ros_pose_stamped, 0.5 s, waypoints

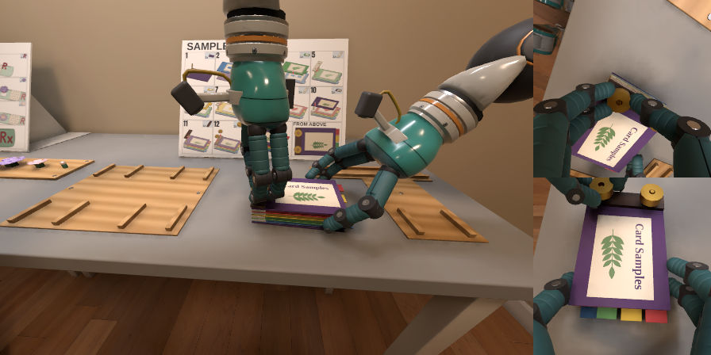R 418 -105 26, 11 67 -73, 99 -9 7, 87, tips 0 -53 146, 12 52 146, -12 50 147. L 410 -5 53, 0 1 -100, 95 32 0, 14, tips 0 15 145, 12 -15 146, -12 -16 146. Base. Head -3 30. Camera 198 -5 188, 87 -4 -50, -5 -100 0
right_pose: {position: {x: 0.4177, y: -0.1053, z: 0.0259}, orientation: {x: -0.678, y: -0.639, z: -0.289, w: 0.221}}
right_gripper: {position: 0.0869}
right_thumb: {thumb_x: 0.0000, thumb_y: -0.0530, thumb_z: 0.1457}
right_index: {index_x: 0.0115, index_y: 0.0519, index_z: 0.1461}
right_middle: {middle_x: -0.0115, middle_y: 0.0501, middle_z: 0.1468}
left_pose: {position: {x: 0.4100, y: -0.0048, z: 0.0526}, orientation: {x: -0.583, y: -0.812, z: -0.003, w: 0.004}}
left_gripper: {position: 0.0141}
left_thumb: {thumb_x: 0.0000, thumb_y: 0.0154, thumb_z: 0.1450}
left_index: {index_x: 0.0115, index_y: -0.0152, index_z: 0.1460}
left_middle: {middle_x: -0.0115, middle_y: -0.0165, middle_z: 0.1459}
base: {forward: 0.0000, left: 0.0000, turn_left: 0.000}
head: {pan: -0.052, tilt: 0.522}

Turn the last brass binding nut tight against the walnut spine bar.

right_pose: {position: {x: 0.4178, y: -0.1043, z: 0.0255}, orientation: {x: -0.676, y: -0.640, z: -0.290, w: 0.221}}
right_gripper: {position: 0.0720}
right_thumb: {thumb_x: 0.0000, thumb_y: -0.0479, thumb_z: 0.1460}
right_index: {index_x: 0.0115, index_y: 0.0472, index_z: 0.1464}
right_middle: {middle_x: -0.0115, middle_y: 0.0456, middle_z: 0.1469}
left_pose: {position: {x: 0.4097, y: -0.0067, z: 0.0526}, orientation: {x: -0.909, y: -0.417, z: -0.002, w: 0.002}}
left_gripper: {position: 0.0000}
left_thumb: {thumb_x: 0.0000, thumb_y: 0.0065, thumb_z: 0.1418}
left_index: {index_x: 0.0115, index_y: -0.0091, index_z: 0.1441}
left_middle: {middle_x: -0.0115, middle_y: -0.0103, middle_z: 0.1440}
base: {forward: 0.0003, left: 0.0005, turn_left: 0.000}
